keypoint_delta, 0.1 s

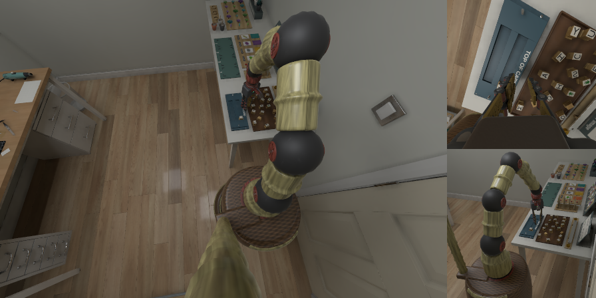R 152 790 613, 0 100 0, 81 0 58, 31. Base. Camera 869, 0 93 37, 100 0 0

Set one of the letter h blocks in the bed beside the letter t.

R522500536510500491489500514 B500500500
